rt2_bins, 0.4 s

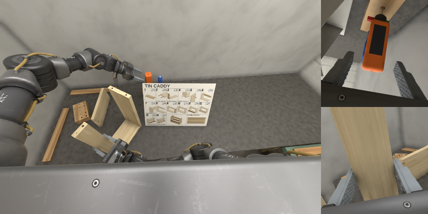R 279 279 198, 50 87 1, 87 -50 0, 60. L 693 108 222, 18 -74 -65, 97 22 1, 68. Base. Camera 119 -2 764, 53 -2 -85, -3 -100 0

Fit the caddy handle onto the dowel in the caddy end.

0 128 128 125 128 128 128 140 128 128 128 128 128 128 97 128 128 128
